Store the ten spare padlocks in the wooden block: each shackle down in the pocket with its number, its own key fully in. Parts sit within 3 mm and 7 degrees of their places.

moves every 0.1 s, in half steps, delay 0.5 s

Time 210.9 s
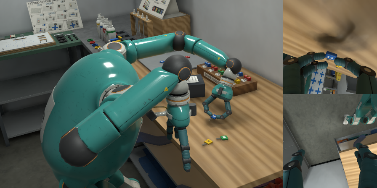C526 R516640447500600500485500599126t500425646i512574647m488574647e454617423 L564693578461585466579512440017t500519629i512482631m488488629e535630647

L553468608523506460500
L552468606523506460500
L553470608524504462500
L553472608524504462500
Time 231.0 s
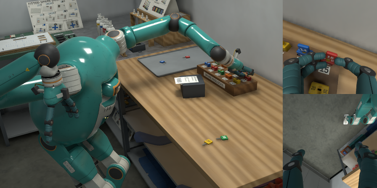C526 R427640489500600500534500594126t500425646i512574647m488574647e361617497 L621683657571563533556479420017t500519630i512482631m488486630e534620690

hold
hold
hold
Lt500499500i500502499
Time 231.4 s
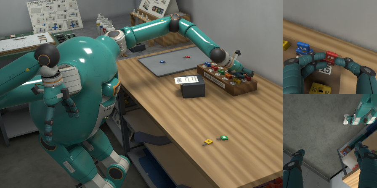C526 R427640489500600500534500594126t500425646i512574647m488574647e361617497 L621685658571563532555479419017t500519630i512482631m488486630e534621691

Lt500499500i500501500
Lt500502500i500498500m500498500
Lt500503500i500497500m500497500
Lt500505500i500495500m500495500
Li500497500m500494500
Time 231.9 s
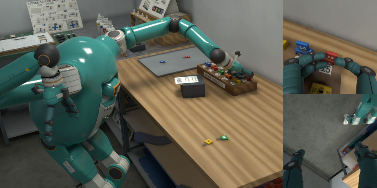C526 R427640489500600500534500594126t500425646i512574647m488574647e361617497 L621685658571563532555479419017t500519630i512482631m488486630e534621691

Lt500502500
Lm500496501
Lt500499500
hold
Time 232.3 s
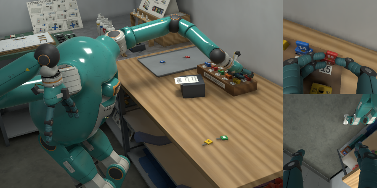C526 R427640489500600500534500594126t500425646i512574647m488574647e361617497 L621686658571563532555479419022t500521630i512480631m488484630e534621691

L500498500
L497494499
L495484498
L494472496
L493456503497498499500t500502500i500498500m500498500
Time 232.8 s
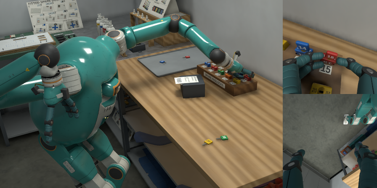C526 R427640489500600500534500594126t500425646i512574647m488574647e361617497 L621686658571563532555479419028t500523630i512478631m488478631e534621691

L492444517493496499500
L489440543482492500500
L484444574471486498500
L481452600459482497500
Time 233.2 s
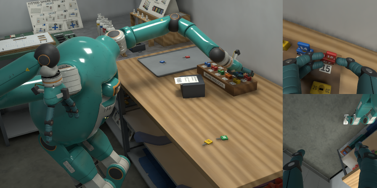C526 R427640489500600500534500594126t500425646i512574647m488574647e361617497 L620683657571563532555479419028t500523630i512478631m488478631e534620691

L476460613453478498500
L468468619451474499500
L461474618450474502500
L451478616448472502500
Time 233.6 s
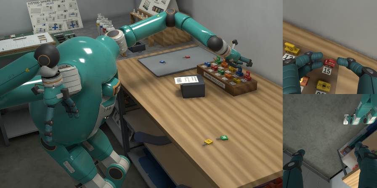C526 R427641489500600501534500594126t500425646i512574647m488574647e361617497 L617670666570566528560468426031t500525630i512476631m488476631e527614703

L444484615447470505500
L437492611448470507500
L431500608450470506500e406500544
L424508602451470510500e410510538
